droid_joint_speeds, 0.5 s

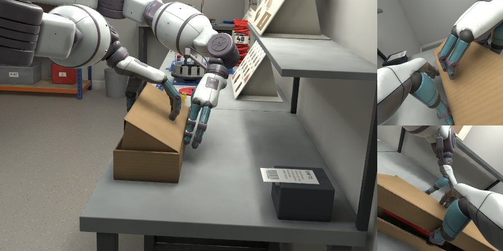R joints 111 34 -97 118 32 -83 93, 706 0 847, 14 -1 -99, 99 -3 14, 89, tips 21 3 153, 30 113 154, 6 111 154. L joints 115 22 -104 59 135 -65 -60, 810 7 801, -29 0 -96, -3 100 1, 119, tips 23 18 148, 30 -129 154, 6 -130 154. Torso joints 390. Base. Camera 849 -1324 1221, -3 96 -29, 100 5 4

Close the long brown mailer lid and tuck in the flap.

[0.01, 0.00, -0.03, 0.00, -0.02, 0.01, 0.02, 0.40, -0.001, 0.011, 0.001, 0.000, -0.007, 0.002, 0.000, 0.000, 0.000, 0.00, 0.00, 0.00, -0.01, 0.00, 0.00, 0.00, 0.00, 0.000, 0.000, 0.000, -0.001, -0.003, -0.001, 0.000, 0.000, 0.000, 0.001, 0.000, 0.000, 0.000]
